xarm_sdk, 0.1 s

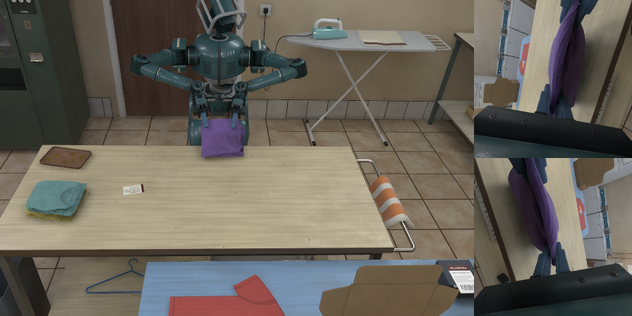R 561 -62 986, 83 21 -51, 52 0 85, 10. L 562 64 985, 83 -20 -51, -52 0 -85, 11. Base. Camera 2251 -14 2050, -80 5 -59, 4 100 3
right.set_servo_cartesian([560.8, -62.2, 986.3, 121.0, -6.2, 100.4])
right.set_gripper_position(75)
left.set_servo_cartesian([562.5, 63.9, 985.4, -121.0, -6.1, -100.0])
left.set_gripper_position(82)
base.move(0.0, 0.0, 0.0)

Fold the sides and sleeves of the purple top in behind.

right.set_servo_cartesian([570.3, -62.4, 1003.1, 124.3, -6.7, 99.9])
right.set_gripper_position(53)
left.set_servo_cartesian([571.8, 64.2, 1001.7, -124.5, -6.7, -99.7])
left.set_gripper_position(54)
